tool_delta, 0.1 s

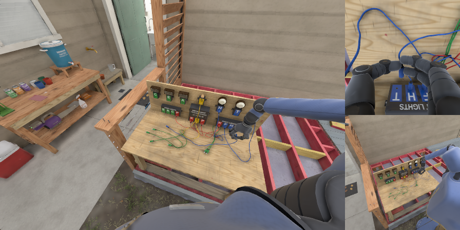R 516 812 524, 0 100 4, -93 -2 36, 0, tips 0 -14 159, 15 3 160, -15 12 160. Camera 911, 0 72 70, 100 1 0

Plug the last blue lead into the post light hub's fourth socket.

R461488522500499501500t500513492i500491494m500487494
